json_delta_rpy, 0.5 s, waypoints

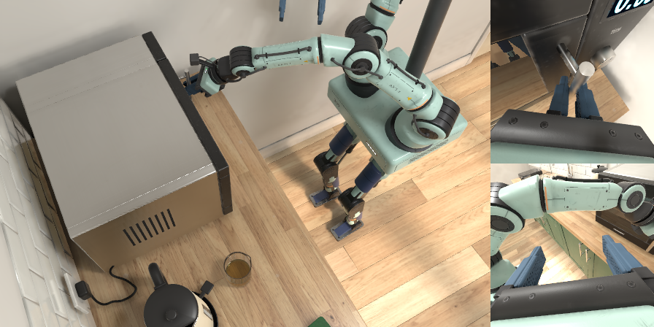R 221 -188 326, 51 77 -38, 84 -54 3, 94. L 558 -237 162, 58 -46 -67, -61 -79 0, 16. Camera 787 591 1242, -21 -43 -88, -89 46 -1

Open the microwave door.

{"right": {"position": {"x": -0.4, "y": -0.2, "z": -0.8}, "rotation": {"roll": 0.0, "pitch": 0.1, "yaw": 0.1}}, "left": {"position": {"x": -89.1, "y": 23.8, "z": 0.0}, "rotation": {"roll": -0.2, "pitch": -0.1, "yaw": -7.5}, "grip": 0.00}}
